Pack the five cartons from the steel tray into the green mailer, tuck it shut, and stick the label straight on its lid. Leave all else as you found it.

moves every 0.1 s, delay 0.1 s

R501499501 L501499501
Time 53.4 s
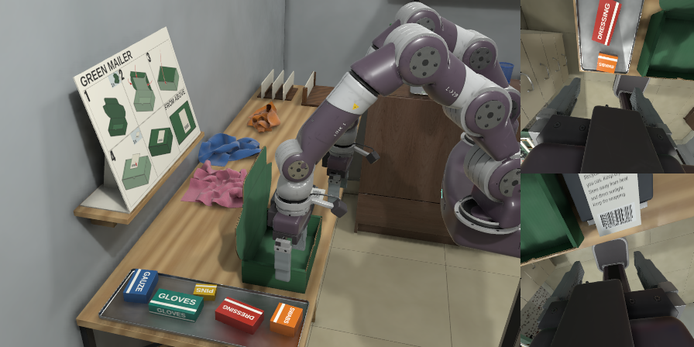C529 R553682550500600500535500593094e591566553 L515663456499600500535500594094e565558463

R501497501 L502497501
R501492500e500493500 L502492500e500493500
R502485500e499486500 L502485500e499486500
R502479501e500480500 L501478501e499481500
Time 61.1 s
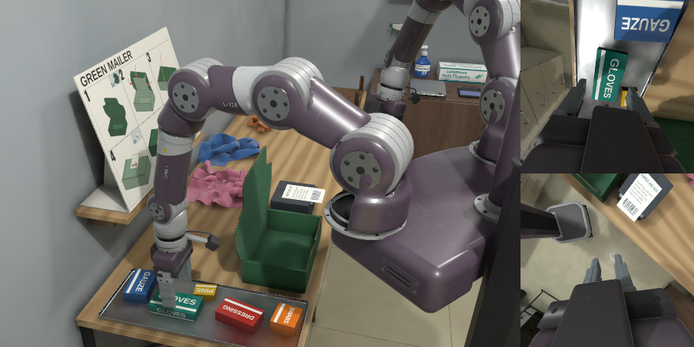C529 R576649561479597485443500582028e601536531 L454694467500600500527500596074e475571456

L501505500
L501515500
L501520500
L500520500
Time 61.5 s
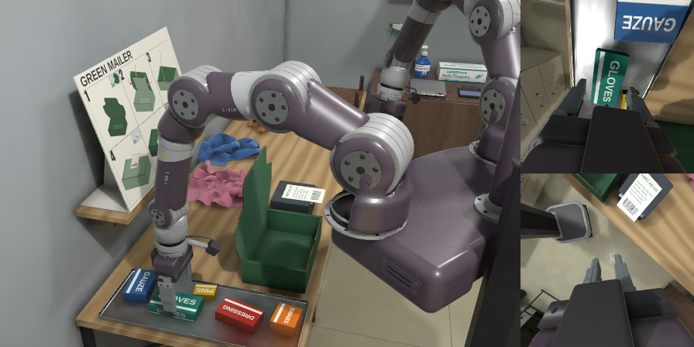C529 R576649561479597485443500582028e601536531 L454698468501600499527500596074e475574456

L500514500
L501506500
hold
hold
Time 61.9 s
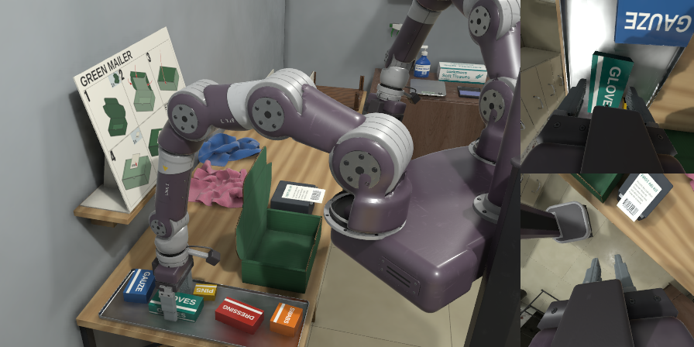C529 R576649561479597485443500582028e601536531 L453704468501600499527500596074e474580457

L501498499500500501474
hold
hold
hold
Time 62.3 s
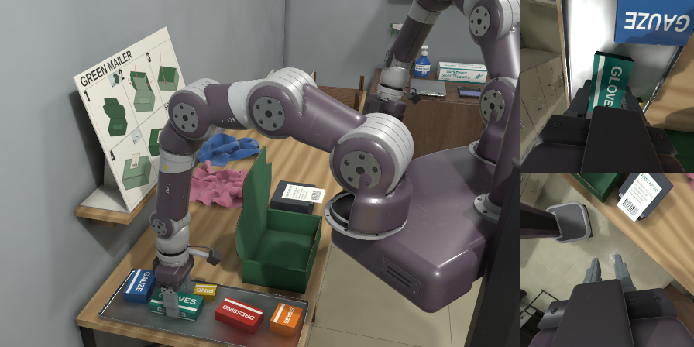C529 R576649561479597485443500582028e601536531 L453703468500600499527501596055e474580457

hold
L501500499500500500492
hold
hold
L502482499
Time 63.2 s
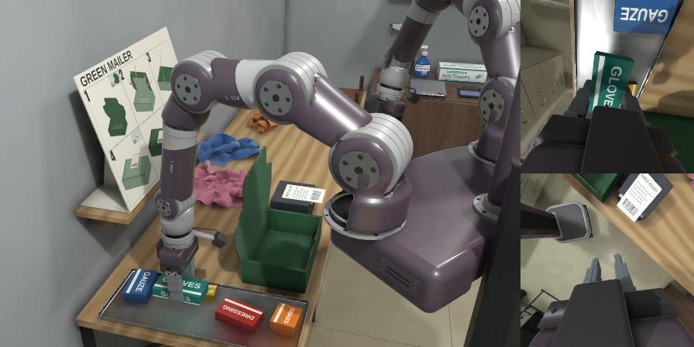C529 R576649561479597485443500582028e601536531 L459689467499600500527500596054e477567457

L557476487500499499500
L557485488
L555491490499499499500
L556496495
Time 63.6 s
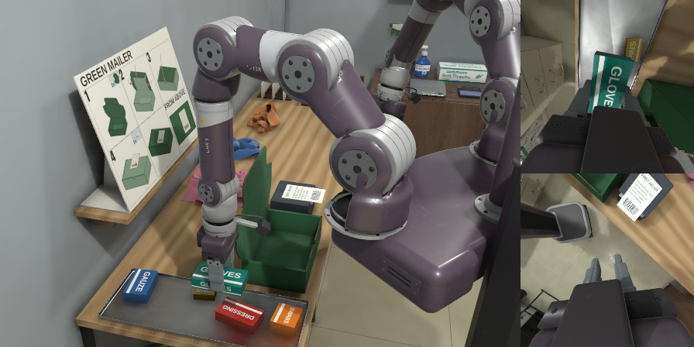C529 R576649561479597485443500582028e601536531 L482680463499600500525500597054e486554458

L558499505
L555500520
L546500536
L534500549
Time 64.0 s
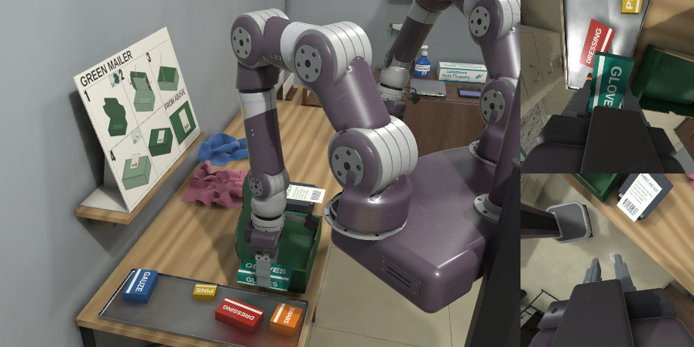C529 R576649561479597485443500582028e601536531 L506680468499600498525502597054e501553470

L524500558
L516499563
L511499565
L507499566
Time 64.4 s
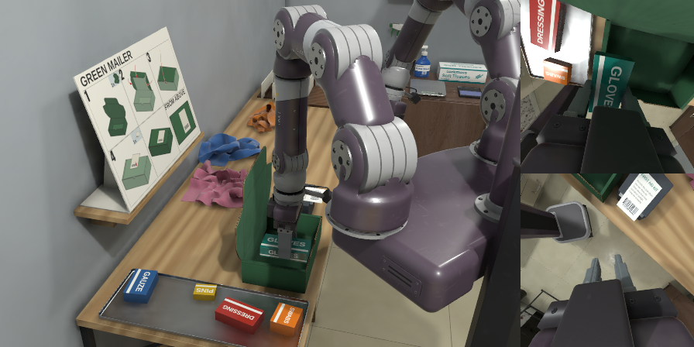C529 R576649561479597485443500582028e601536531 L516681494500600499525501597054e518554483

L507500567
L506503560
L504506547
L502505530
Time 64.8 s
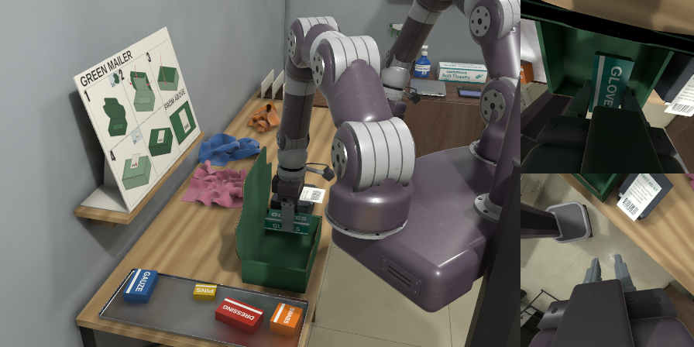C529 R576649561479597485443500582028e601536531 L519682521500600498525502597054e525560491

L500501513
hold
hold
hold
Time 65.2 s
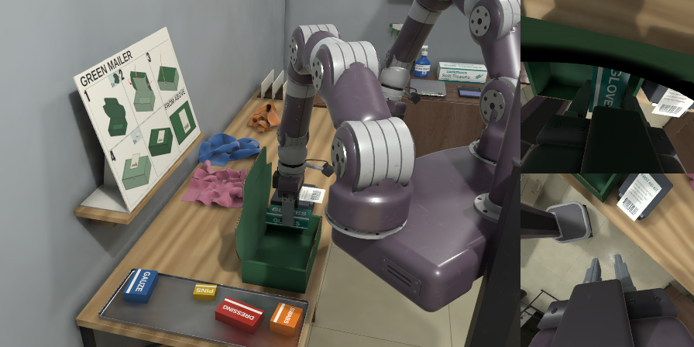C529 R576649561479597485443500582028e601536531 L519683526500600499525500597054e526564493

hold
hold
L499500499
hold
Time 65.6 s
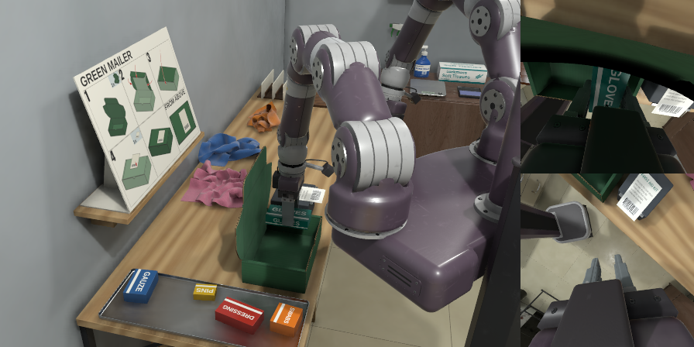C529 R576649561479597485443500582028e601536531 L519683526500600499525500597054e526564493

hold
Le504507487
Le504507487
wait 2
L500511499
L500525500
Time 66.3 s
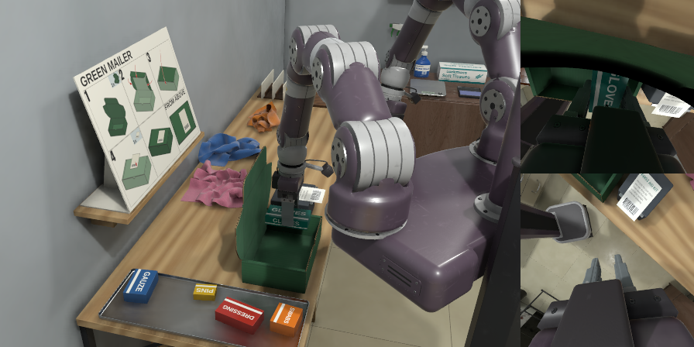C529 R576649561479597485443500582028e601536531 L519684526500600500525500597054e526564493

L500535501
L501538502501501501500
L501532501
L500523500501500500513
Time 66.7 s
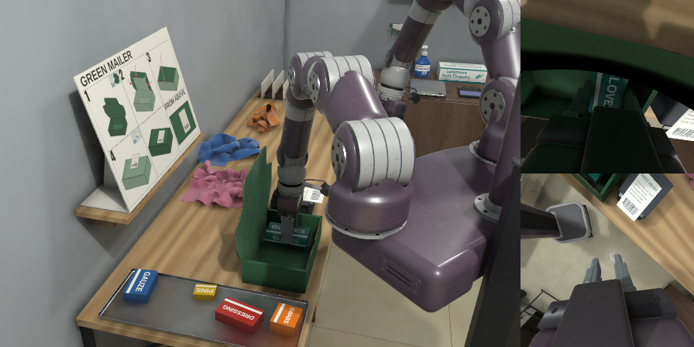C529 R576649561479597485443500582028e601536531 L519699527500600499526501597054e526578496

L500511499
L500503498
hold
hold
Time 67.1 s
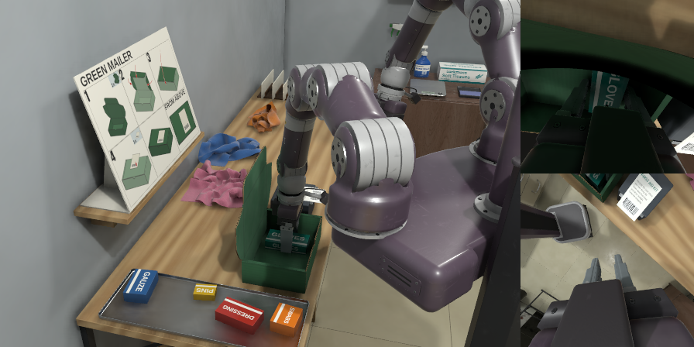C529 R576649561479597485443500582028e601536531 L520704527500600499525501597067e526584496

hold
L500485499
L500471496500501500500
L501466485500503500500
L502467470500504500500
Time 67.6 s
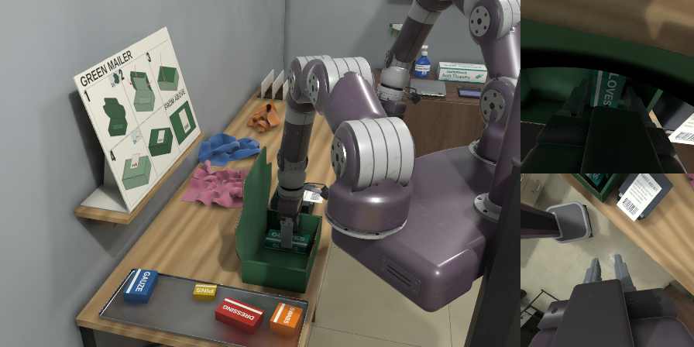C529 R576649561479597485443500582028e601536531 L519698527500600500526500597067e526578496

L498470458500504500500
L492475448499504500503
L486482443499504500500
L482488441499504500500
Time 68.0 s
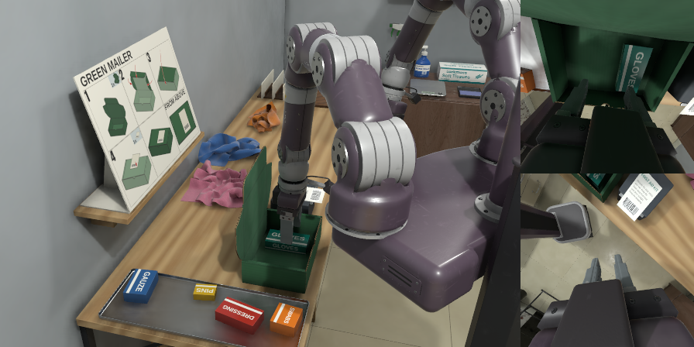C529 R576649561479597485443500582028e601536531 L518685510500600501532500595070e524561490

L481491440499504500500
L481494440499503500500
L478499442499503500500
L473504445499504500500
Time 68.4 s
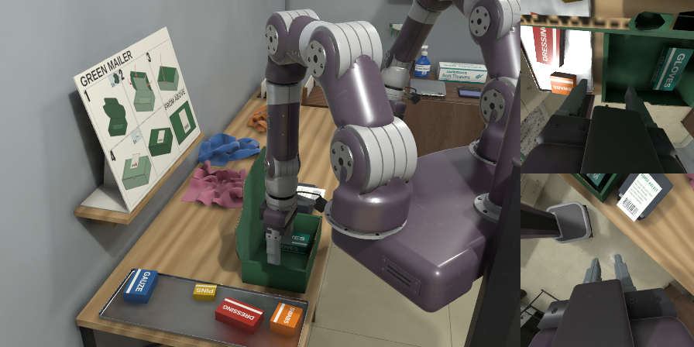C529 R576649561479597485443500582028e601536531 L510681485500600501537499593070e514555477

L466512452499505500500
L462519461499505500500
L467523473499504501500
L476523484499503501500
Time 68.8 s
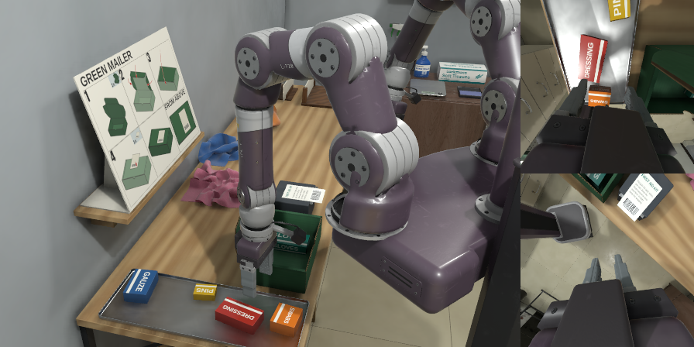C529 R576649560479597485443500582028e601536531 L496687464501600501544499590070e500560459

L488513492499502501500
L496503497
hold
hold
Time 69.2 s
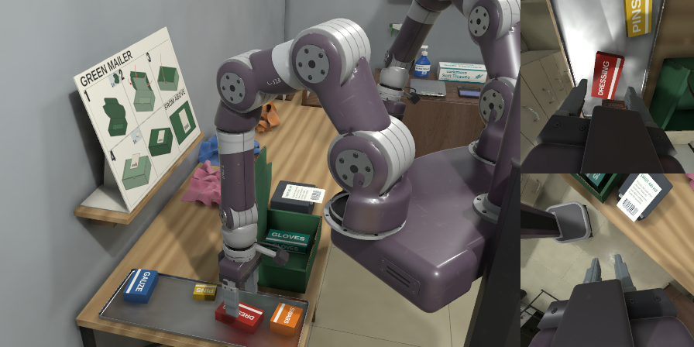C529 R576649561479597485443500582028e601536531 L490694460501600500547500588070e496567455

L499510499
L498521498
L498524498
L499520499
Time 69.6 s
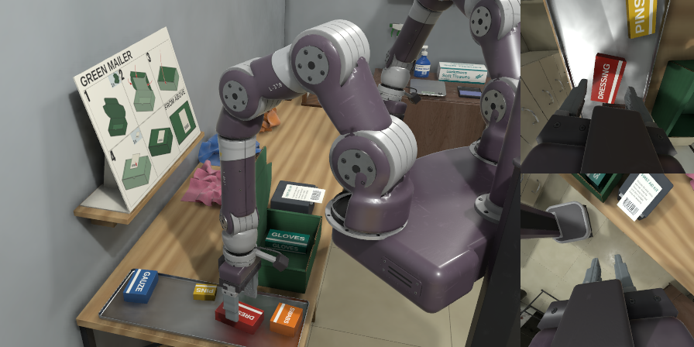C529 R576649561479597485443500582028e601536531 L489698460500600500547500588070e496571454

L500510499
L501502499500501501500
hold
L501499500500500500474
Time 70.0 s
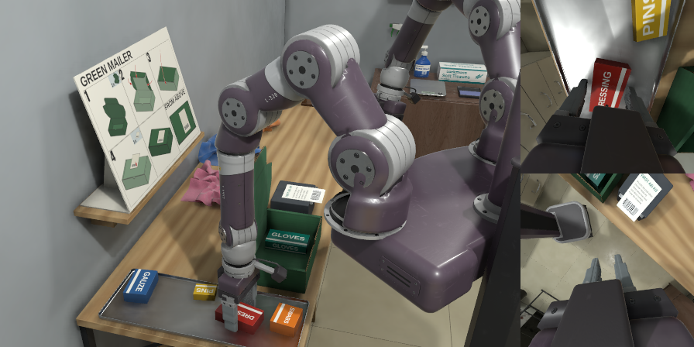C529 R576649561479597485443500582028e601536531 L489704460500600500547500588070e496577454

hold
hold
hold
L500499499
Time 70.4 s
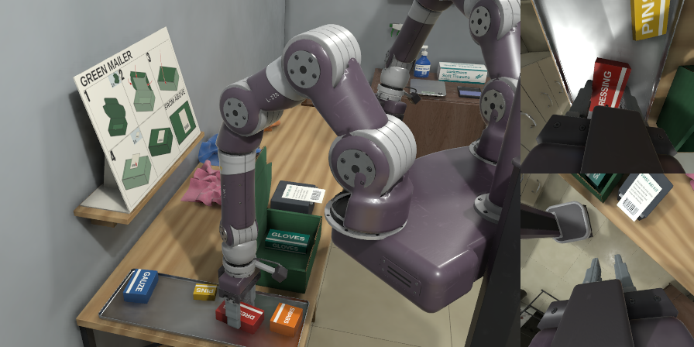C529 R576649561479597485443500582028e601536531 L489704460500600499547500588051e496577454

L500499499500500500492
hold
hold
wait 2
L502483499498500501500
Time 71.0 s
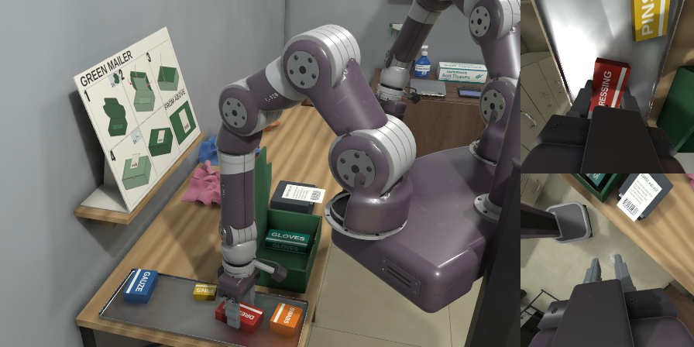C529 R576649561479597485443500582028e601536531 L489704460500600499547500588050e496577454

L505466498494501501500
L518460500489500500500
L532461505486497500500
L539467518491494500500
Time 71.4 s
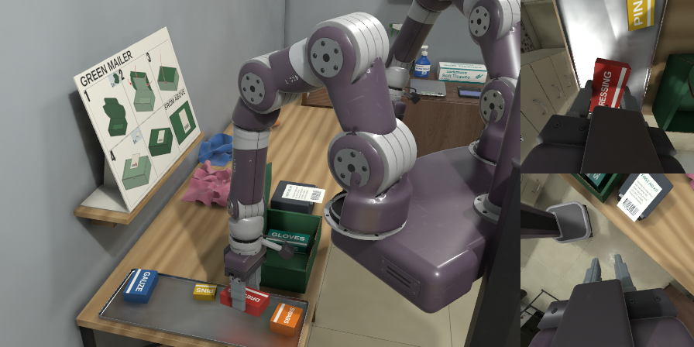C529 R576649560479597485443500582028e601536531 L494690460499599488547511588050e505567454

L540475533498493499500
L533483548504493497500
L524489559508494496500
L517497565510493498500
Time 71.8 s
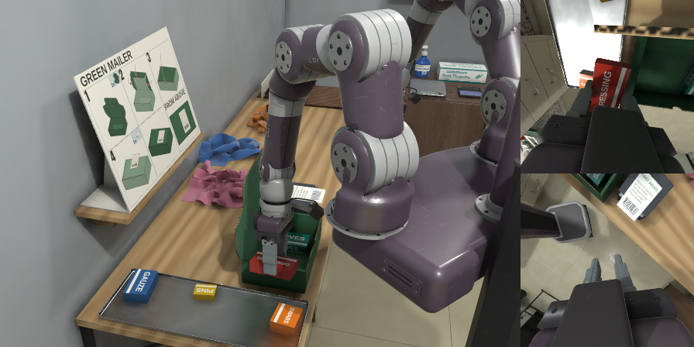C529 R576649561479597485443500582028e601536531 L509680477500599487538512592050e519558463

L512503563509492501500
L506507551507493501500
L501509537506494501500
L498506519504496501500
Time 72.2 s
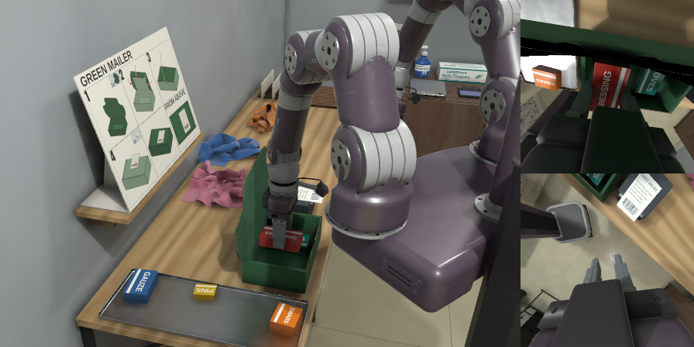C529 R576649561479597485443500582028e601536531 L513682502500600497528503596050e523562473

L499501505
hold
hold
hold
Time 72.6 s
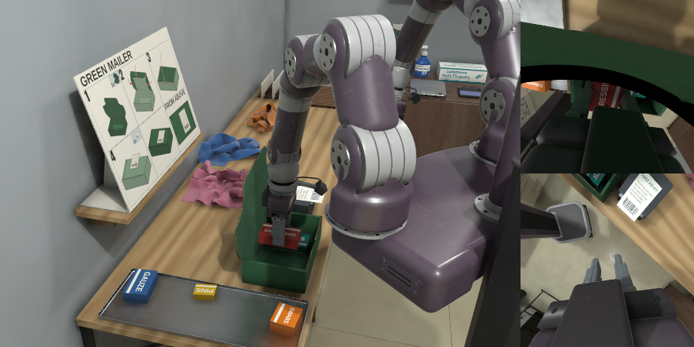C529 R576649561479597485443500582028e601536531 L513683505500600499525501597050e524564474

hold
L499512499
L498525499
L498534499
L497538498501499500500
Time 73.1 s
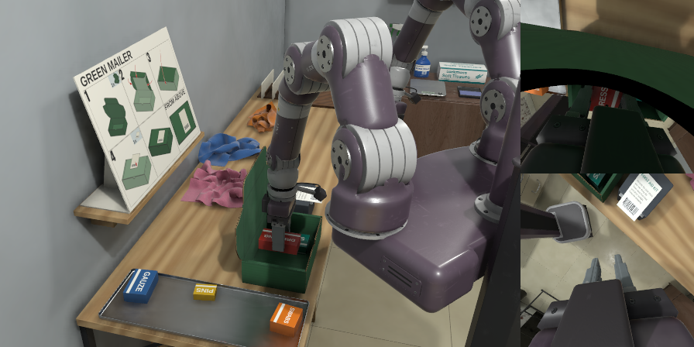C529 R576649561479597485443500582028e601536531 L513689505500600499525501597050e523569476

L498533498
L499523498501500501514
L500511499
L500503499501500500500
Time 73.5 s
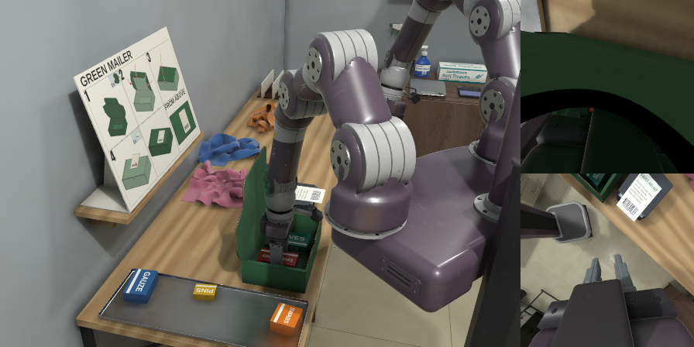C529 R576649561479597485443500582028e601536531 L512703505500600499525501597054e521582479

hold
L500499499
hold
hold
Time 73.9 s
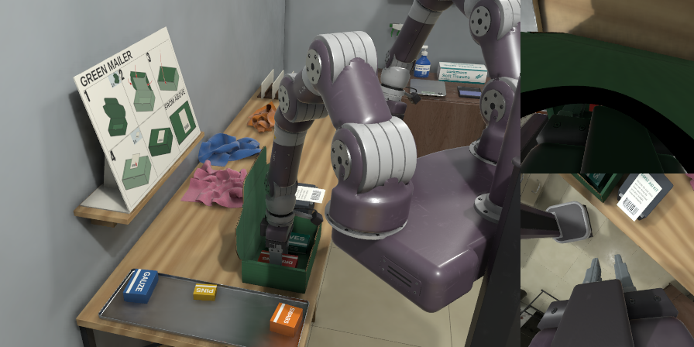C529 R576649561479597485443500582028e601536531 L512704505500600499525501597064e521582479

L500488499
L500477499500504500500
L501477499500518500500
L503483498500532500500
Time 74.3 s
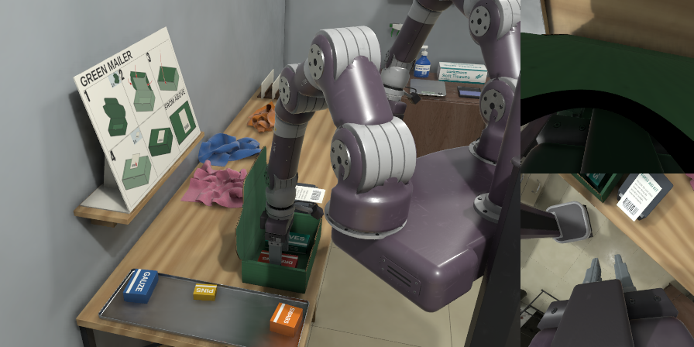C529 R576649561479597485443500582028e601536531 L512698505500600500531500595064e521578478

L506483498500539500500
L510480498500539499500
L518474494500536499500
L523470489500531500500
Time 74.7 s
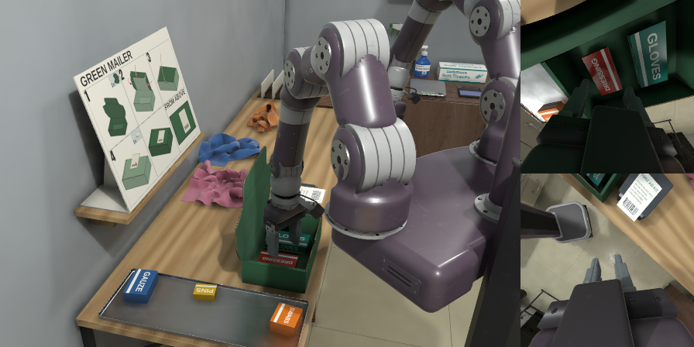C529 R576649561479597485443500582028e601536531 L515690504500600500577500563064e523570477

L520471480499518500500
L511475471499506500500
L492483462499503499500e494480476
L474490455499505499503
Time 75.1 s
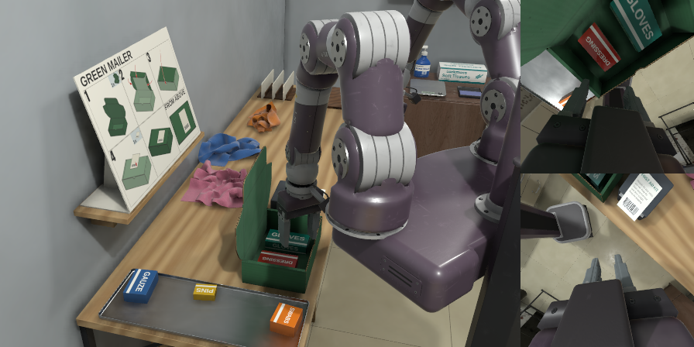C529 R577649561479597485443500582028e601536531 L522678495499600501590501543064e529557471

R499499498500500500500 L463496453499507499500
R499499499 L457501455499509500500
L454504458500510500500
L454506460500510500500
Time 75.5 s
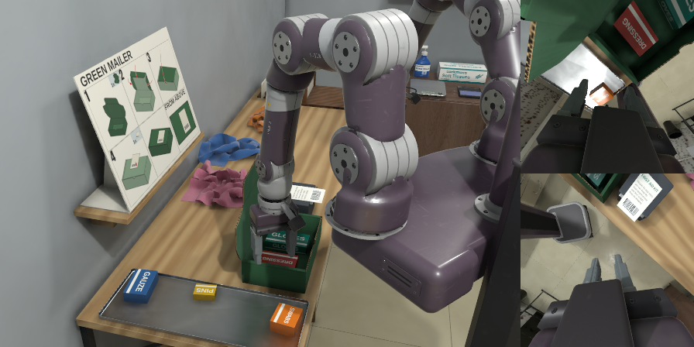C529 R576649561479597485443500582028e601537531 L505677476501600501595499530067e518553460

L455508463501509500500
L455510467503508500503
L457512471506507499500
Re500500501 L458513475507506499503e476520472
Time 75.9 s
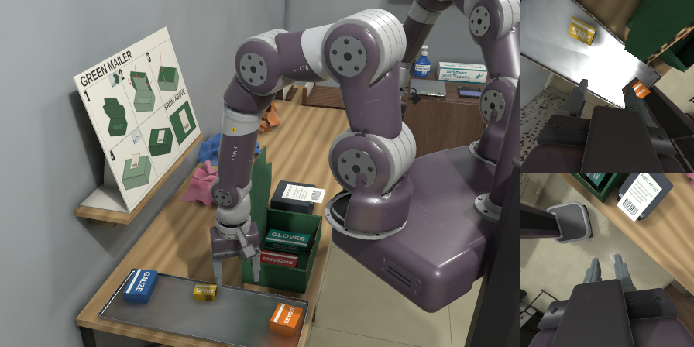C529 R576649561479597485443500582028e601536531 L485681461503600505599496516070e504557447

Re499500502 L460515479507505500500e476523476
Re499500502 L460517484508503501500e480527478
L460519489508502501500
L460519494508501501500
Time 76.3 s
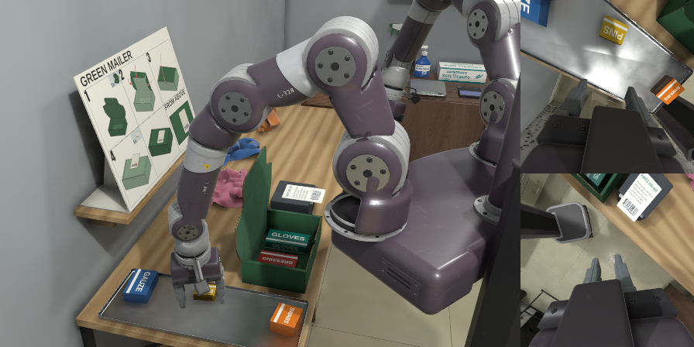C529 R576649561479597485443500582028e601536532 L467688453505598517599493508071e494567436

R501499499 L460518501508501501503
L461515507508500500500
L461510515509500500500
L460504524510501500500
